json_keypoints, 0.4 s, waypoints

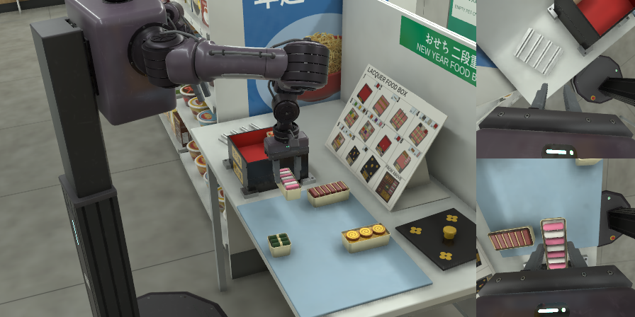R 383 -203 111, 0 0 -100, -97 24 0, 46. L 373 289 178, 19 -27 -95, -82 -57 0, 31. Base. Camera -360 -1399 980, 39 78 -50, 88 -48 -6
{"right": {"points": [382.8, -203.0, 231.0, 414.7, -211.1, 111.1, 351.1, -195.2, 111.0]}, "left": {"points": [351.1, 321.3, 291.4, 352.5, 274.7, 178.0, 394.2, 303.6, 178.0]}, "base": [0.0, 0.0, 0.000]}

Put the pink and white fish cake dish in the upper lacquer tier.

{"right": {"points": [387.9, -195.0, 284.0, 419.6, -188.8, 164.1, 356.5, -201.2, 164.0]}, "left": {"points": [351.3, 321.5, 290.7, 352.8, 274.9, 177.3, 394.5, 303.9, 177.3]}, "base": [-0.1, -0.2, 0.000]}
